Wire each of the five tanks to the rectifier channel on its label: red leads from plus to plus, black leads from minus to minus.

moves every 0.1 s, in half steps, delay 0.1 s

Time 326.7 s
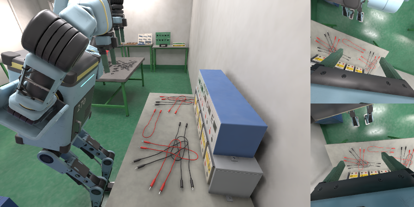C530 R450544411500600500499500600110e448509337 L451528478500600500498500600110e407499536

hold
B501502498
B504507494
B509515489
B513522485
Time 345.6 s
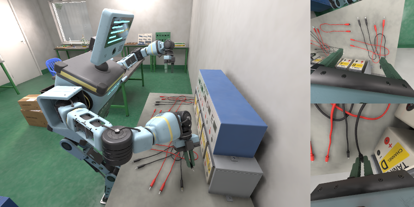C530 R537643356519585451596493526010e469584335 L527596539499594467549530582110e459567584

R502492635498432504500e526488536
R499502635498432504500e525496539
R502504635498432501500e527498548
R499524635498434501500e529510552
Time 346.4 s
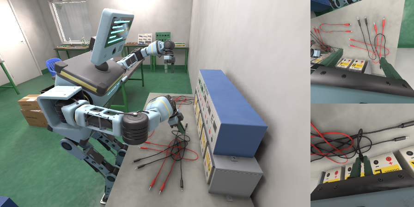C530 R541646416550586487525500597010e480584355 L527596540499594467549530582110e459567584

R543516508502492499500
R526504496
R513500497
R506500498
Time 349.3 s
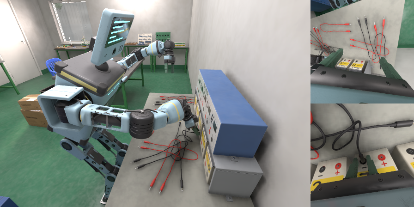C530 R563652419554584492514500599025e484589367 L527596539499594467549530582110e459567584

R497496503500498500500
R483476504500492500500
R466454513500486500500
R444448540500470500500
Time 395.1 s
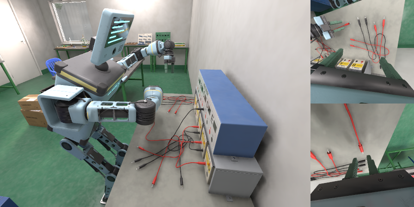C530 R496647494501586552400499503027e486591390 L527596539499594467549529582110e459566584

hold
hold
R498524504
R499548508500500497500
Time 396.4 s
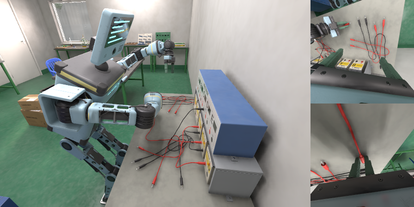C530 R496659495502586552400501503014e485597392 L527596539499594467549530582110e459566584

hold
hold
R503472497500506500500e504476499
R506440492500516500500e507454486
R520416475500534500500e508440475
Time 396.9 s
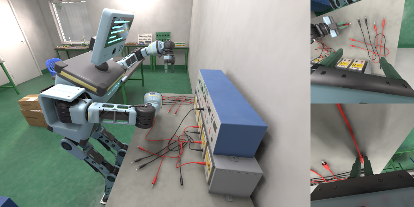C530 R497657495503586552400501505010e486595391 L527596539499594467549530582110e459566584

R536404453498552501500e505432456
R550400436498564501500e501428452
R555406426500570500500e496430456
R556410424500572500500e492434457
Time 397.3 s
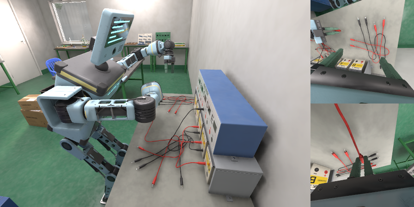C530 R504636485521586547408501540010e487581383 L527596539499594467549530582110e459566584

R557410422501572502500e490436469
R557410422500574500500e486436475
R556412421498574501500e485438486
R560418417498572501500e484442487
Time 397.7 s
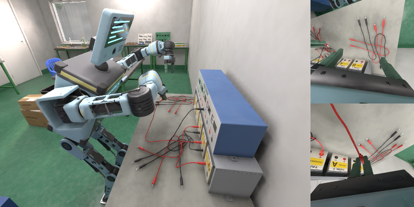C530 R517616468543585529443500582010e484567375 L527596539499594467549530582110e459567584

R569434412500568500500e485456486
R582466409500556500500e491480484
R592498411500544500500
R591528422500536500500
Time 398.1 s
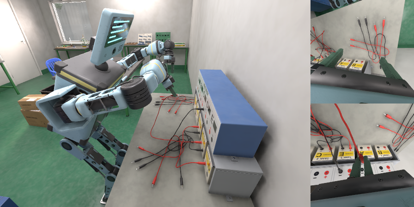C530 R532602448551586505490500600010e482558372 L527596539499594467549530582110e459566584

R582544435500530500500
R566534460499518498500
R548516483499508498500
R526506496e502500512
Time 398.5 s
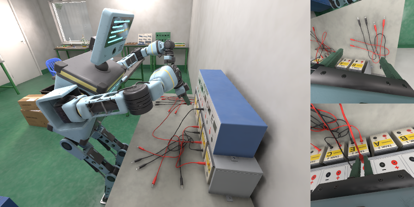C530 R550608434551586493513500599010e483563371 L527596539499594467549530582110e459566584

R511502501
R506500500
hold
hold
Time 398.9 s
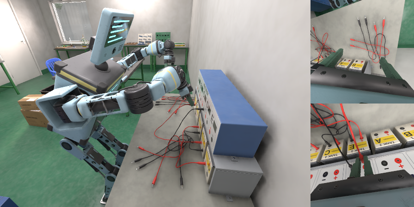C530 R554609433551586493514500599010e483563373 L527596539499594467549529582110e459566584

hold
R516498500500500497500
R533498498500500494500
R533500498
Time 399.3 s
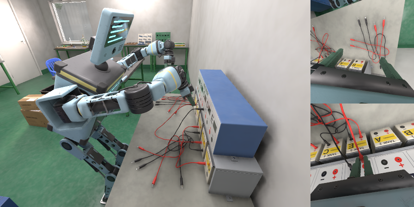C530 R555609433552585493514500599010e484564374 L527596539499594467549530582110e459566584

R524500498500500497500
R520500496
R521500497
R524500498
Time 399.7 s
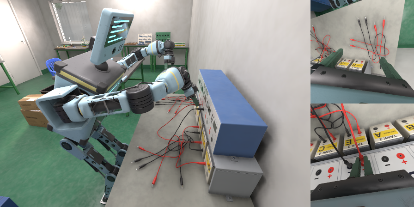C530 R561609433554584493514499599010e484565376 L527596539499594467549529582110e459566584

R527500495
R532502494
R535502494
R532502494
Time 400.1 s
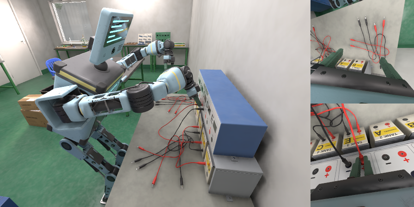C530 R564609432552585493514500599011e485566379 L527596539499594467549529582110e459566584

hold
hold
hold
R513502497 L507532505501510492460
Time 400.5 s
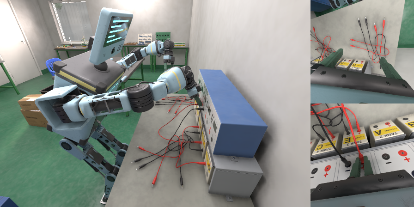C530 R565609432551586493514500599011e485567380 L526596539499594467549529582110e459566584

R504502499 L508566509501524483460
R500502500 L505596515499536474460
R500502500499500496517 L504614517497546466460
R500502500499500498500 L501622517493550461460
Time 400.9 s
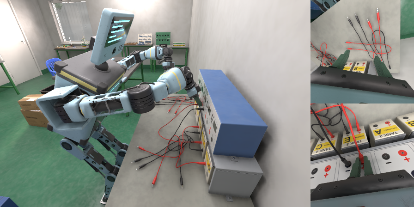C530 R565609432553584493514499599010e485566378 L528609541504594467565522572073e455572587

R496498501 L500622516489552462462
R483478501500494500500e493476485 L500616513488548468500
R466454495501488502500e487468464 L501604510489540475500
R446446467504486505500e479468429 L500576506493526485500
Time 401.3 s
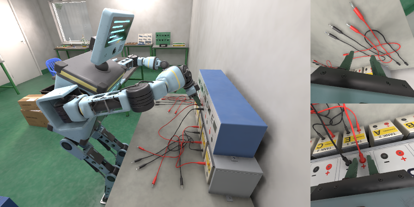C530 R563607433554584494512500599027e484564377 L527636544514589456591506540049e446581591

R431452435506484508500 L500548503496512493500
R428472406508486509500 L500524500499506496500
R433490391509488513500 L499508498
R437500386510488515500e441516382 L499504498
